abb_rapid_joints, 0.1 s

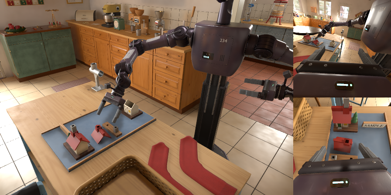R joints 42 67 -53 93 -37 -29 -84, 627 -394 117, 68 -7 -73, -11 -99 -1, 108. L joints -43 65 42 126 -57 63 -137, 313 195 318, -4 -100 -7, -100 4 6, 110. Torso joints 750. Base. Camera 1241 212 712, -75 -44 -50, -51 86 1
T_ROB_R: MoveAbsJ [41.8,67.3,-52.6,93.3,-36.6,-29.5,-83.7], vmax, fine, tool0;
T_ROB_R: g_MoveTo 108.1;
T_ROB_L: MoveAbsJ [-43.3,64.9,42.4,125.9,-56.8,63.0,-137.3], vmax, fine, tool0;
T_ROB_L: g_MoveTo 110.0;
Set_torso [750.4];
Set_base [0.0,0.0,0.0];

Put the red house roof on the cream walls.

T_ROB_R: MoveAbsJ [43.7,59.4,-55.1,87.7,-33.7,-41.6,-78.7], vmax, fine, tool0;
T_ROB_L: MoveAbsJ [-43.4,64.8,42.5,126.0,-56.9,63.0,-137.4], vmax, fine, tool0;
Set_base [0.0,-0.1,0.0];
